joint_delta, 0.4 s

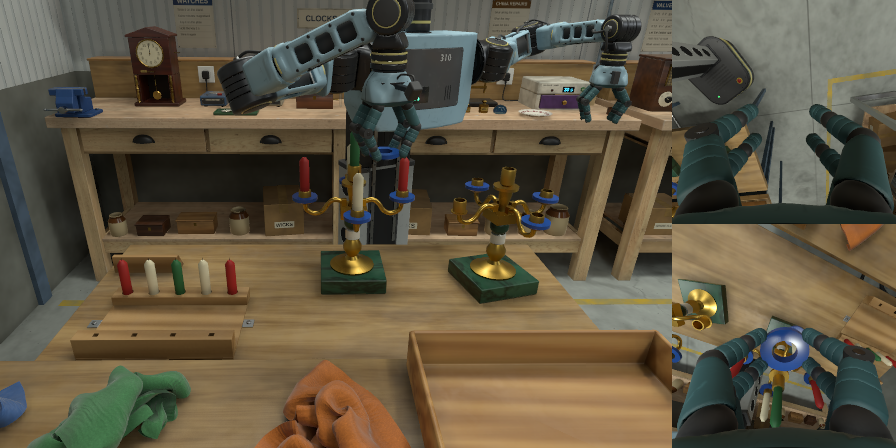R joints 78 69 -53 113 -83 114 -42, 407 -306 349, -1 2 -100, -4 -100 -2, 35, tips 19 -25 131, 19 26 131, -19 28 131, -19 -26 131. L joints 76 121 -64 126 -76 97 63, 262 470 312, 0 0 -100, 57 82 0, 52, tips 19 34 131, 19 -34 131, -19 -34 131, -19 34 131. Torso joints 719. Base. Camera 1092 -750 574, -81 41 -42, 45 89 1

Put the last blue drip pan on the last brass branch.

R646333290506514394734485t500508498i500487496m500486496r500513497 L501502498501500499499499t500500500i500500500m500500500r500501500 T501 B500500500
